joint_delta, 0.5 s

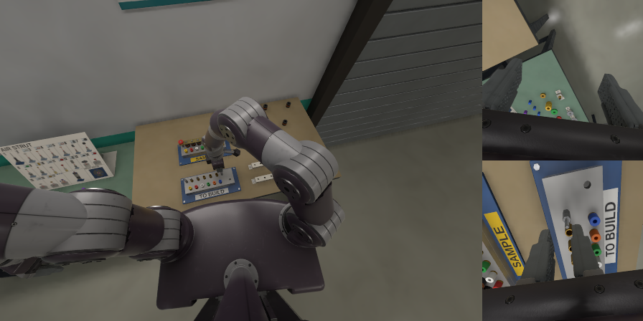R joints -39 32 45 76 1 26 -59, 369 67 119, 0 1 -100, -99 -14 0, 24. L joints 91 10 7 127 0 37 -28, 56 483 309, 0 -1 -100, -89 45 -1, 94. Torso joints 860. Base. Camera 4 -4 867, 46 -4 -89, -9 -100 0

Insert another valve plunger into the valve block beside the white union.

R715458549572490424294500 L500501500499500499501500
